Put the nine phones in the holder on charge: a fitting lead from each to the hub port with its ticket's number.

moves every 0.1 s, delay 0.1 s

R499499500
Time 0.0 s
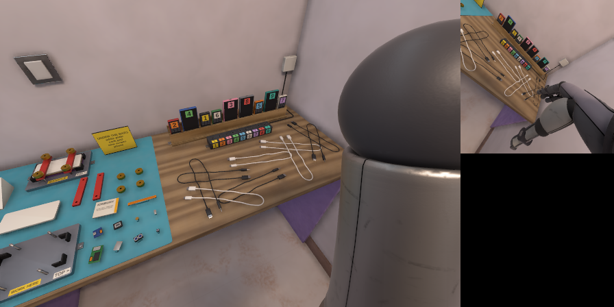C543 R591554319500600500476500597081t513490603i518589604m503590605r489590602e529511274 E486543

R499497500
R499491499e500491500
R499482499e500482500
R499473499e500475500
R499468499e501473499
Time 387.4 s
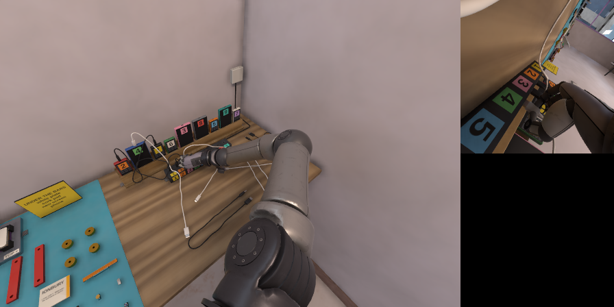C546 R450642380439535571423497436005t515526591i515549593m505538552r491536546e537577330 E437546

hold
hold
hold
R499503499498500499500
R500504499497500499500t503522487i505480485m500499501
R500505500495500499500t503523486i505479484
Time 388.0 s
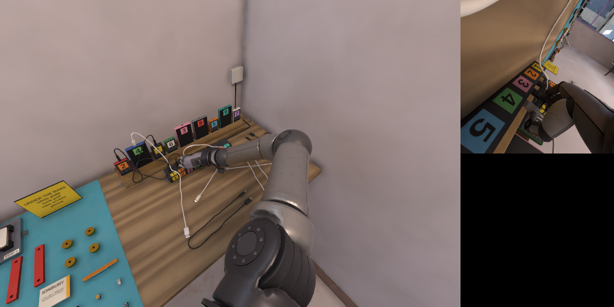C546 R450642380439535571423497436005t515526591i515549593m505538552r491536546e537577330 E437546

R500506500495500498500
R500508500494500498500t503523485
R500508500494500498500
hold
R499507500498500498500i506478483
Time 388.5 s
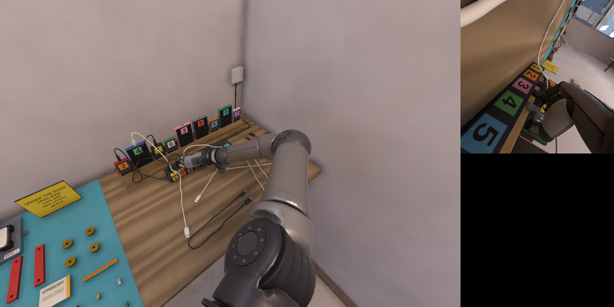C546 R450643381439542567424492436004t513527591i515549593m505537553r491536546e537578330 E437546

hold
hold
hold
R499507499500500496500t506527481i507474477
R499508499500500494500t506528479i507473475
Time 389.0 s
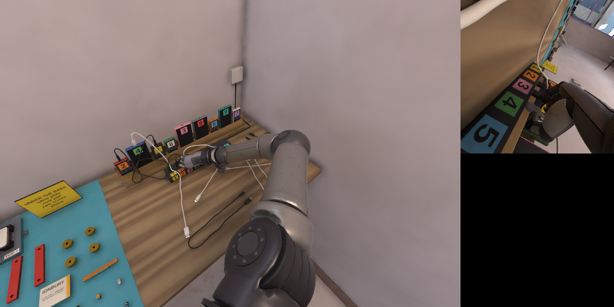C546 R450644381439543567424492436004t513527591i515549593m505537553r491536546e536578330 E437546

R499510499499500494500
R499511499498500495500t506528478
R499513499497500497500
R499513500
hold
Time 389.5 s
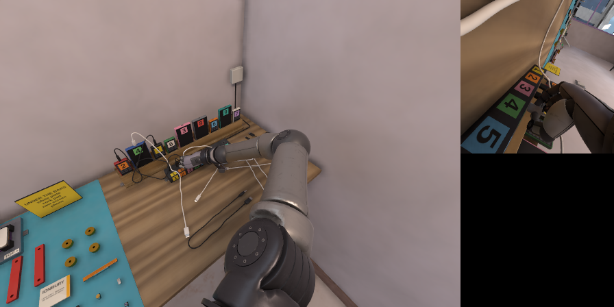C546 R450645380441547566424494436003t511528590i515550593m505537553r491536546e536578331 E437546

R499509500499501499500
hold
hold
hold
R499504500t508526481i507472476
R499501499t507523484i506475480
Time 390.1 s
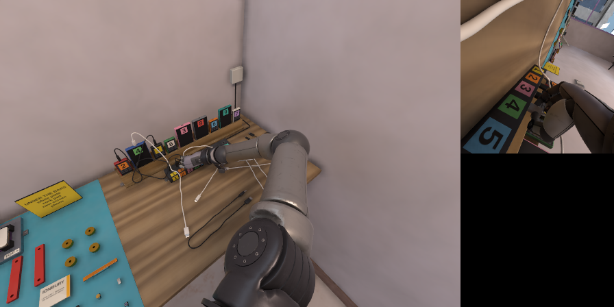C546 R450645381441547566424493436003t511529590i515550593m505537553r491536546e536578331 E437546

R499499499t506519488i505478484
Rt506518489i505479486
R499499500t505513493i503485490m500500502r501499502
Rt504503498i501497496m500499506r501499504
Rt503495501i500506498m500499507r500498507
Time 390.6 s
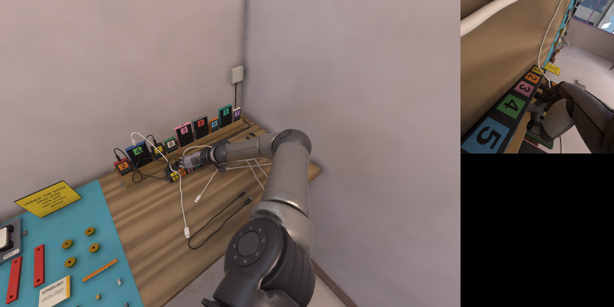C546 R450645380441548566423494436004t512528591i515550593m505537553r491536547e537577330 E437546

Rt502494500i499507498m500500505r500500506
Rt501494500i498507499m500500504r500499504
Rt500497500i498506500m500500503r500499503
hold
R498498498i499504501
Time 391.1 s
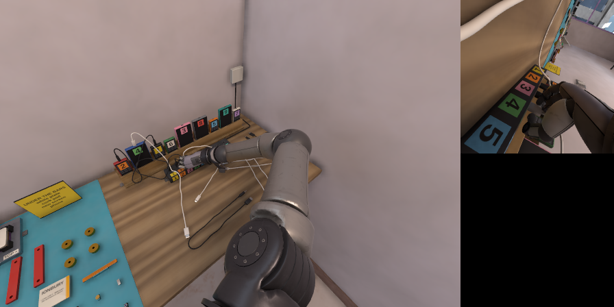C546 R450645380442548566423494436012t514522591i514556590m505536562r492534555e537577330 E437546

R502497495t500501500
R506495490i499501501
R513492483i500499501
R518489477t500504500i500496500
R520485476500501501500i501488500
